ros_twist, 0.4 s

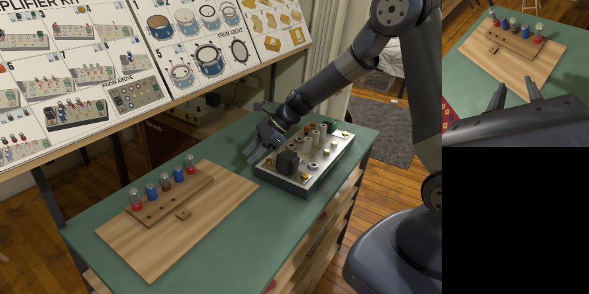R 538 140 146, 26 60 -76, 91 -42 -2, 41. Base. Camera -27 611 647, 71 -46 -54, -56 -83 -2

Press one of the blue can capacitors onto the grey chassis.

twist: {linear: {x: 0.138, y: 0.224, z: -0.059}, angular: {x: -0.25, y: 0.15, z: -0.55}}
gripper: {position: 0.041}
cmd_vel: {linear: {x: 0.000, y: 0.000}, angular: {z: 0.000}}
